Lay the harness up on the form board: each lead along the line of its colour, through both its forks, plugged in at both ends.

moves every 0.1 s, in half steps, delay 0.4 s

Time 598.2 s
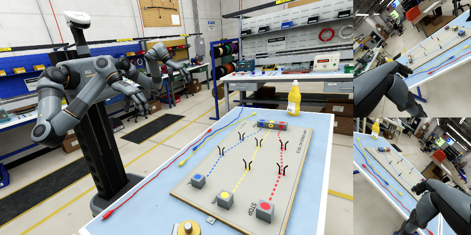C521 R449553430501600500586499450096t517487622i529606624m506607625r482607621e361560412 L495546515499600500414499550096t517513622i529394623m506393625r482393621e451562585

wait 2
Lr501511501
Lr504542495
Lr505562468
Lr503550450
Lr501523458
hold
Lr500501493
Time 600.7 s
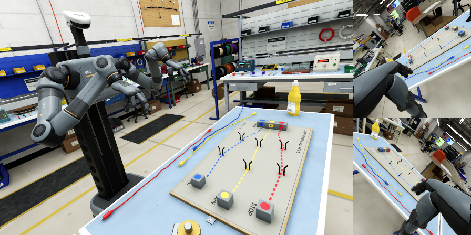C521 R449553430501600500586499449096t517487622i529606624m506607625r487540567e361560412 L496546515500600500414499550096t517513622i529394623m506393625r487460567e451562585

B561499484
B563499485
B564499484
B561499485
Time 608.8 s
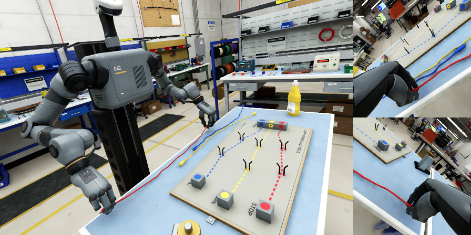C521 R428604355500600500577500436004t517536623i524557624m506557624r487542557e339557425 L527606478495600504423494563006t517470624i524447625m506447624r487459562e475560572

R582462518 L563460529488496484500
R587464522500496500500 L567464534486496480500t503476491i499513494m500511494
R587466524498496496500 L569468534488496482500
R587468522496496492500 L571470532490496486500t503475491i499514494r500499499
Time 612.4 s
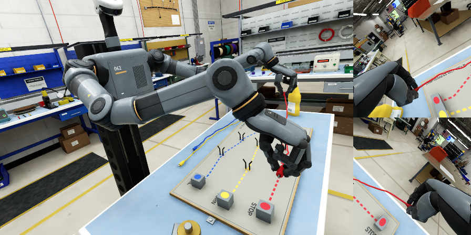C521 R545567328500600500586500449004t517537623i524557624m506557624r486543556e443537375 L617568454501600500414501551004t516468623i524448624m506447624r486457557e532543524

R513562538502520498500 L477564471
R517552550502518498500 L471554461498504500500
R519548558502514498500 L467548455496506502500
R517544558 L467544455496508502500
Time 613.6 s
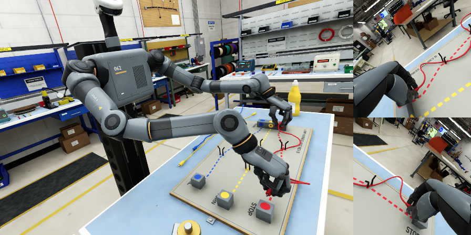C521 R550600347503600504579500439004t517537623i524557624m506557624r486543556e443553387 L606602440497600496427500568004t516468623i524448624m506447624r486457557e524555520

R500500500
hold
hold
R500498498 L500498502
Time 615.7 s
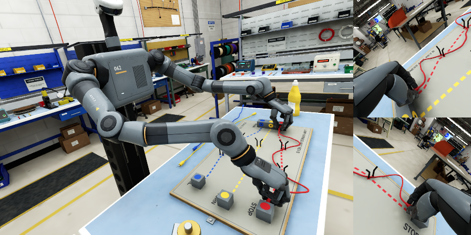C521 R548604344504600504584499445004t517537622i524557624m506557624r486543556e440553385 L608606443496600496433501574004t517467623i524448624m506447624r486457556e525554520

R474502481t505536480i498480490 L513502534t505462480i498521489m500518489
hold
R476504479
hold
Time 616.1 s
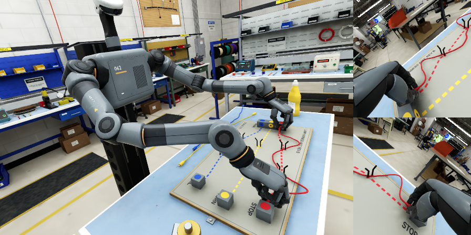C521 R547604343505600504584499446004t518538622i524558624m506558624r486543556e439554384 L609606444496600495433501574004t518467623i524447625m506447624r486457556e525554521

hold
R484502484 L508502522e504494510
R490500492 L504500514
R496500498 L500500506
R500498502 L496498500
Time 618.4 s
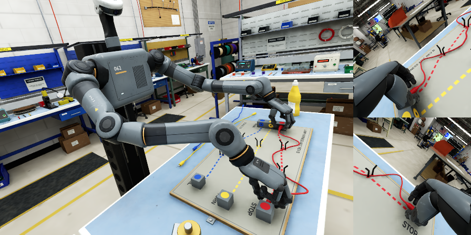C521 R547604344503600504583499445025t517527623i526569624m506569625r487541561e439554384 L608606444496600496432500574028t516476623i525432624m506431625r487459561e525554521

R498470510 L494466500
R492462518 L488458506500502500500
R477466535 L480460520
R461472549500500502500 L473468535500504500500
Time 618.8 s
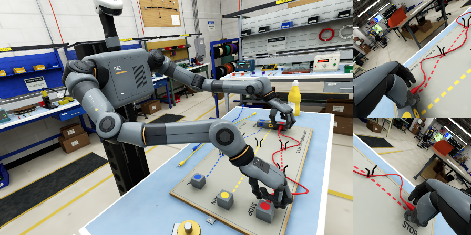C521 R547604344503600504583499445027t517525623i526569625m506569625r487540566e439554384 L608605444496600496432500574028t516476624i526431624m506431624r487460566e526554521

R445482561498502502500 L465478551500506500500
R436488569 L461488561502506498500
R430494574500502502500e432538506 L459494565502506498500
R430494574500502502500 L459494565500506500500
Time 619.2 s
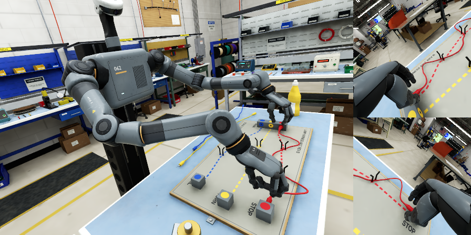C521 R546597347503600503583499445027t517525623i526569625m506569625r487540567e435555383 L606598445497600496433500574028t517476624i526431624m506431624r487460567e525553526

R430494574500502502500 L461492563500506500500
R428494574500502502500 L461492565502506500500
R428494574500502502500 L459494565502506500500
R430494574500502504500 L461494565502506500500
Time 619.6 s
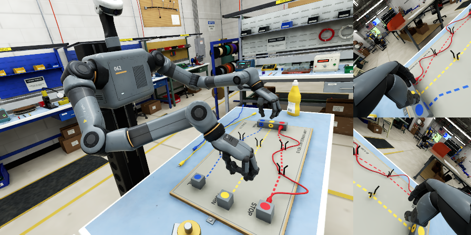C521 R531594363503600502583499444027t517525623i525569625m506569625r487540567e421564384 L598594458498600497436501577028t517475624i526431624m506431624r487460567e520554541

R434496570500502504500 L474496567502506500500
R439500565500502502500 L490500570502506500500
R447504557498502502500e460510517 L512506572502506500500
R453508551 L532510577502506500500
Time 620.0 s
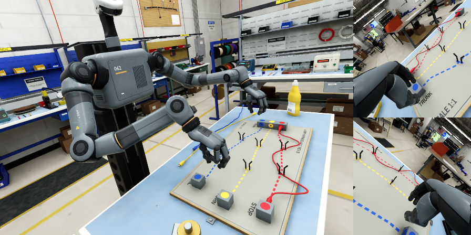C521 R518592376502600501582499442027t517525623i525569625m506568625r487540567e408571388 L590592471499600498439501579028t517475624i526431624m506431624r487460567e513552556

R459510545 L548514579
R463512543500502502500 L556516581500504500500
R465514541 L554518577500504498500
R465518541 L550522569502504498500
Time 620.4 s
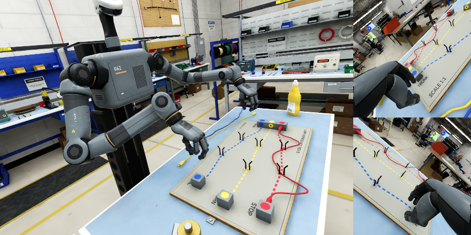C521 R502592393502600500580499441027t517525623i525569625m506568625r487540567e398575393 L586592488500600499443501582028t517475624i526431624m506431624r487460567e506548566

R467524535 L541524557
R471526531500500502500 L531524545
R481522522 L521522530
R488516514 L512516516
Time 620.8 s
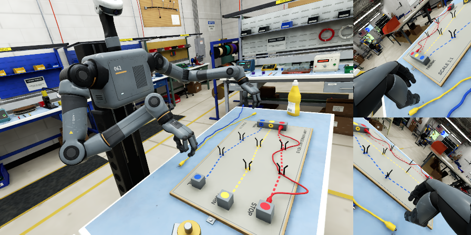C521 R495594401501600500580499440027t517525623i525569625m506568625r487540567e390576397 L596595503500600499446501584028t517475624i526431624m506431624r487460567e507546567

R494508506 L504508506
hold
hold
hold
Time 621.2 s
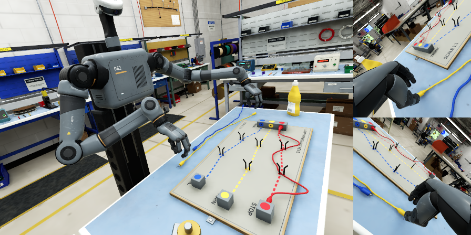C521 R488599409500600500580500440027t517525623i525569625m506568625r487540567e384577401 L605601515500600499447500585028t517475624i526431624m506431624r487460567e510546564

R502514500500502500500 L498512498500502500500
R502528502e496498498 L496526496
R502536502500502500500 L494536494
R504538502500502500500 L494538494
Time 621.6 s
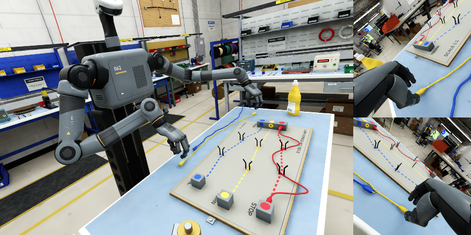C521 R487600410500600500580500440027t517525623i525569625m506568625r487540567e383577401 L605602516500600500447500585028t517475624i526431624m506431624r487460567e510546564

R502532502 L496530496
R500520502 L498520498
R500512500 L498512498
R500510498 L500508500
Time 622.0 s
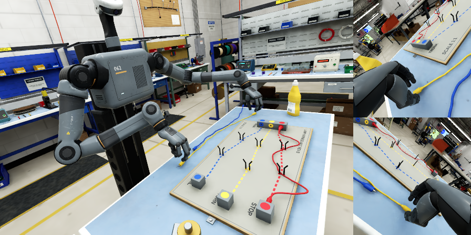C521 R488605410500600500579500439027t517525623i525569625m506568625r487540567e383577401 L605607515500600500448500585028t517475624i526431624m506431624r487460567e510548562

L500504500
R500502500
hold
hold
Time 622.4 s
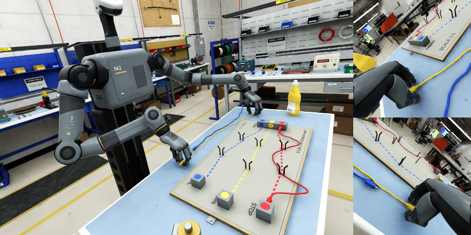C521 R488610410500600500579500438027t517525623i525569625m506568625r487540567e382577402 L604612515500600500448500585028t517475624i526431624m506431624r487460567e510550561

R500500500 L502502500t501500500
Rt500501500i500498500m500497499 L502500502t501497500i500502500m500502500
Rt500504501i500495500m500495500 L502500502t500495500i500504500m500505500
Rm500495500 Lt500495500
Rt500504500i500495500m500495500 Lt500495500i500504500m500505500
R500500500t500505500i500495500m500495500 Lt500495500i500504500m500505500
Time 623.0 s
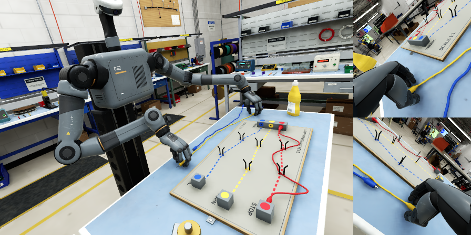C521 R488611410500600500579500438027t517525623i525569625m506568625r487540567e382577402 L604612515500600500448500585028t517476624i526431624m506431624r487460567e510550561

Rt500506500i500495500m500495500 Lt500495500i500504500m500505500
Ri500495500m500495500 Lt500495500i500504500m500505500
Rt500505500i500495500m500495500 Lt500495500i500504500m500505500
Rt500501500i499495500m500500499 Lt500499500i500504500m500499500
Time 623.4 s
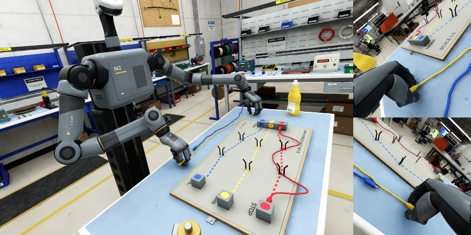C521 R488611410500600500579500438018t517528624i525564625m506563625r487540567e382577402 L604612515500600500448500585019t517471624i525435624m506436624r487460567e510550561

Rt501510497i500496499m500496498 Lt500500499i500504500m500499499
Rt503526490i499489495m500489494r500500498 Lt500497499i500501500m500502499
Rt505537482i499483492m500483491r500500497 Lt502481494i500506498m500509497r500500499
Rt503530487i499486494m500486493r500500497 Lt503470488i499512495m500514494r500500497
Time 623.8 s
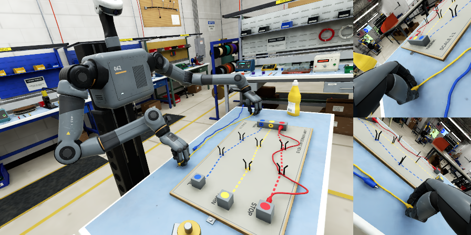C521 R488611410500600500579500438009t517532624i525558625m506558625r487540567e382577402 L604612515500600500448500585009t517466624i525440624m506441625r487460567e510550561

Ri499485493m500486493r500500497 Lt504469487i499514494m500515493
Rt504529487i499484493m500485493r500500497 Lt504470486i499515493m500515492r500500497
Rt504530486r500500497 Lt504470486m500516492r500500497
Rt504531485m500485492r500500497 Lt505468484i499516493m500517491r500500497
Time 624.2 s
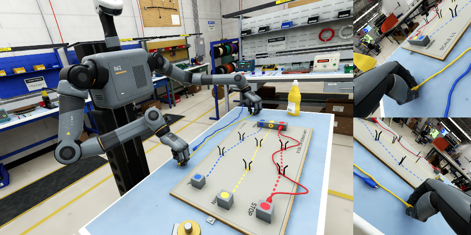C521 R488611410500600500579500438005t517535623i524557625m506557624r487540565e382577402 L604612515500600500448500585007t517465624i525442625m506442625r487460566e510550561

Rt504532485i499483493m500484492r500500497 Lt505466483i499517493m500518491r500500497
Rm500484491 Lt506463480i498519491m500520489r500500497
R500500500t505533484i499482492m500483491r500501498 L500500500t506462479i498520491
R500494500t505534483 L500496500m500520488r500499498
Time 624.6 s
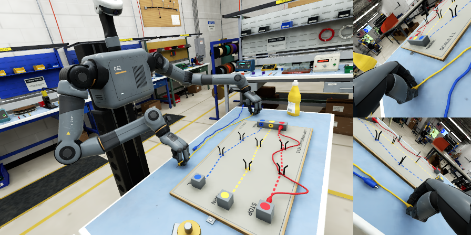C521 R488611410500600500579500438005t517536623i524557624m506557624r487540561e382577402 L604612515500600500448500585005t517463623i524442624m506442624r487460562e510550561

R500486500i498481491r500501499 L500488498
R502472500t505535482m500482490r500501499 L500470496
R504456498t505536482i498480491r500502499 L498454494500496500500r500499499
R504442490 L492442488500492500500
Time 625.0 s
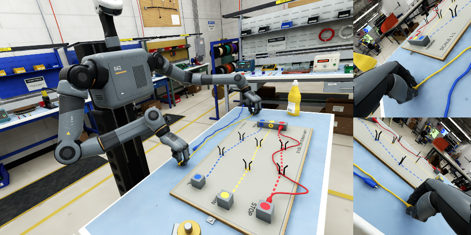C521 R488611410500600500579500438005t517536623i524557625m506557624r487540558e382577402 L604612515500600500448500585004t517463623i524442624m506442625r487459559e510550561

R502434478t506537480i498480490m500481489e518496480 L484434478500492500500
R495432458i498479490 L473432467500490500500
R491434440500498500500t506538479m500480489 L465432455500486500500
R484442426504498506500 L453440447500486502500
